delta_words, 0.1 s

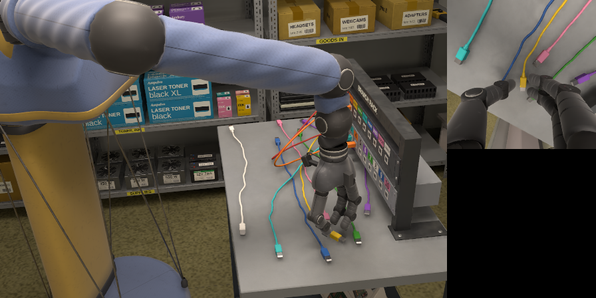R 200 759 972, 2 100 -2, 78 -1 63, 22, tips 0 -23 177, 15 21 178, -15 22 178. Base. Camera 802, -3 49 87, 100 7 0

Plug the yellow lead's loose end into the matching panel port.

R right 1 down 6 away 2 ccw 1 close 1t500500500i500500500m500500500 B500500500
